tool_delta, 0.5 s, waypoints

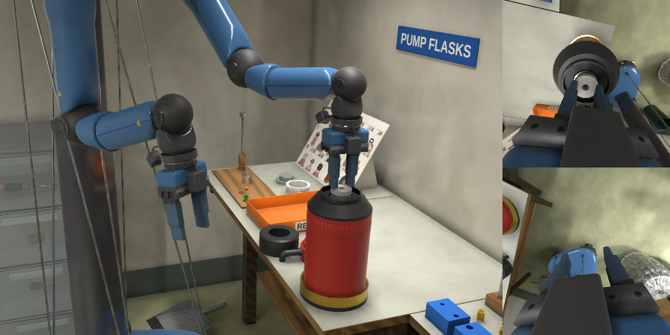R -111 471 996, 14 99 -10, -57 0 -82, 60. L 214 448 1203, 0 100 0, -95 0 -33, 31. Base. Camera 735, 1 33 94, 100 -2 0

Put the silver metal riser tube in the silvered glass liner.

R500500500 L501500501500500500476 B500500500
